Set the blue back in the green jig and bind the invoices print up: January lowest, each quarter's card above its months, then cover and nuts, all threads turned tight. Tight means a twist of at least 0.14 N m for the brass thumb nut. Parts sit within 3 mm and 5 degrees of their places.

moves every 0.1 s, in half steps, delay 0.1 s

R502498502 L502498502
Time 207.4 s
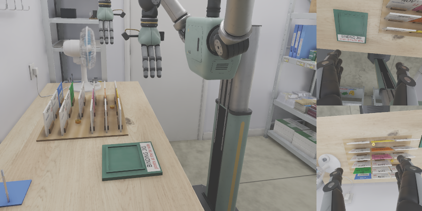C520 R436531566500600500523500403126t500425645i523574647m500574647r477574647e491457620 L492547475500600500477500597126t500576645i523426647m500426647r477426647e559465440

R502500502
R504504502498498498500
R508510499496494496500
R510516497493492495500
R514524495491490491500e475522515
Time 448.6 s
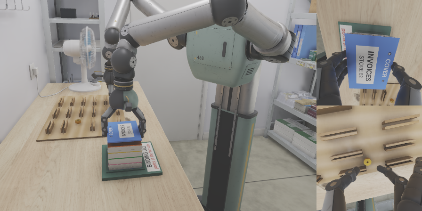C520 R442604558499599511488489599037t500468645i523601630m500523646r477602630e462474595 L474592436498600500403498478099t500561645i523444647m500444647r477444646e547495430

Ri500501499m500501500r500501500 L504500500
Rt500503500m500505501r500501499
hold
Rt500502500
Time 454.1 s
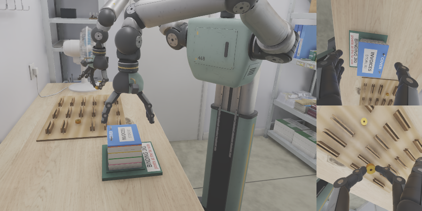C520 R431582528491599504413490548018t500486644i523604628m500521647r477604628e465468581 L483576423498600499405498470126t500573645i523429647m500429647r477429647e559487424

B517531562
B519535569
B519536572
B518535571
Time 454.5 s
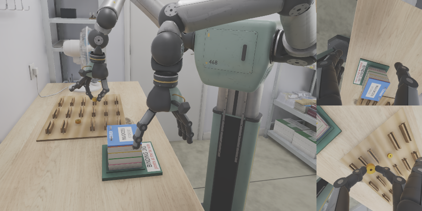C520 R442582481490599503405489530018t500486644i523604628m500521647r477604628e464468541 L514577388498600499412498452126t500573645i523429647m500429647r477429647e588487407

B517533568
B515530562
B513525553
B511520542
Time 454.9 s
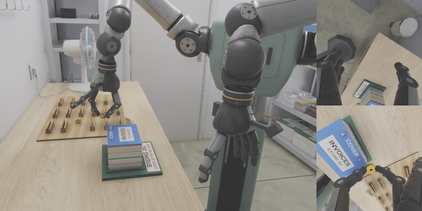C520 R460582442489599501401489511018t500486644i523604628m500521647r477604628e470469505 L548577365498600499423498436126t500573645i523429647m500429647r477429647e617487396

B508514528
B504507513
hold
hold
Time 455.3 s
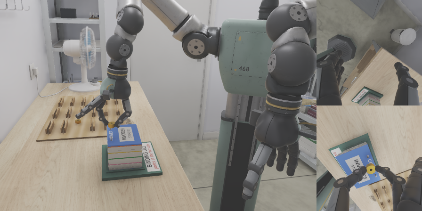C520 R467581431489599501401489506018t500486644i523604628m500521647r477604628e473469495 L559577359498600499427498432126t500573645i523429647m500429647r477429647e625487394

hold
hold
hold
hold
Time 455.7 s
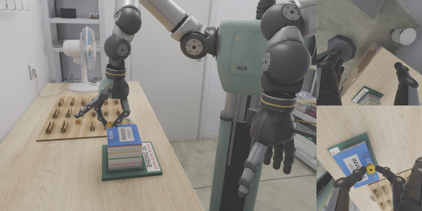C520 R466582432489599500401489506018t500486644i523604628m500521647r477604628e473469495 L558577360498600499426498432126t500573645i523429647m500429647r477429647e625487394

hold
hold
R502500500
R503504494
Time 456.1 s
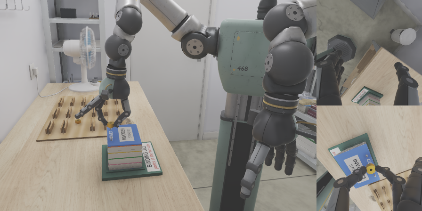C520 R466582432489599500401489506018t500486644i523604628m500521647r477604628e473469495 L558577360498600499426498432126t500573645i523429647m500429647r477429647e625487394

R506510485e490516477
R508516481e479528476
R506516481e485524475
R505512485e496512476
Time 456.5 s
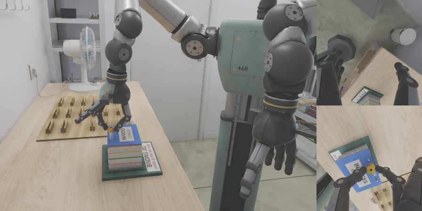C520 R467585428489599501401489506018t500486644i523604628m500521647r477604628e470473491 L558577359498600499426498432126t500573645i523429647m500429647r477429647e625487394

R505504493
R504500500
R502502502 L504498502
R502506502
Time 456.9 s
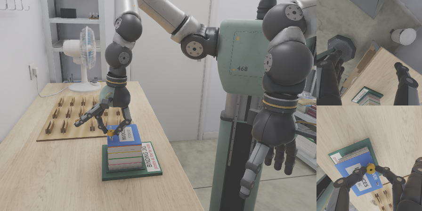C520 R467587427489599501401489506018t500486644i523604628m500521647r477604628e470473489 L558577360498600499426498432126t500573645i523429647m500429647r477429647e625487394

R502510502
R502512502
R502512502
hold
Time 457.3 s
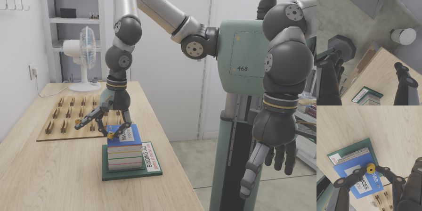C520 R467589426489599500401489506018t500486644i523604628m500521647r477604628e469474488 L558577359498600499426498432126t500573645i523429647m500429647r477429647e625487394

R502500504
hold
hold
R500500500500540496500
R500500498499580494500
